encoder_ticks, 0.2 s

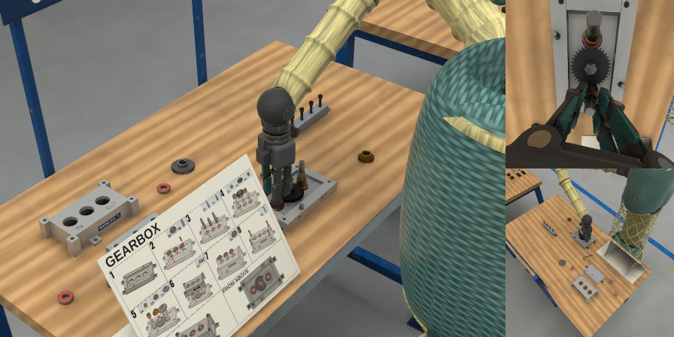R joints 108 45 46 122 84 57 8, 588 -193 73, 0 0 -100, -92 39 0, 22. Torso joints 811. Base. Camera -146 1079 1242, 43 -68 -60, -85 -52 -2
3271,2555,2568,3440,2999,2694,2134,22,811,0,0,2048

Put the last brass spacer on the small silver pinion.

3271,2554,2569,3439,2999,2693,2135,37,811,0,0,2048
